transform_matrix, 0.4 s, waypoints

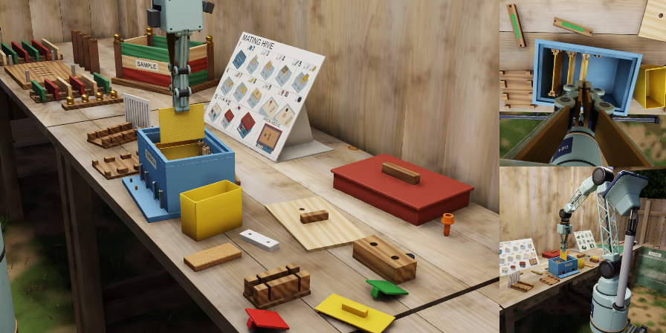R 441 -341 223, 1 0 -100, -67 -74 0, 2. Base. Camera -807 -1092 634, 84 39 -37, 42 -91 0
matrix: 0.743 -0.669 0.007 0.441 -0.669 -0.744 -0.001 -0.341 0.006 -0.004 -1.000 0.223; gripper: 0.002
base: 0.000 0.000 0.000

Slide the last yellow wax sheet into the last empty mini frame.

matrix: 0.744 -0.668 0.009 0.441 -0.668 -0.744 -0.001 -0.341 0.007 -0.005 -1.000 0.212; gripper: 0.000
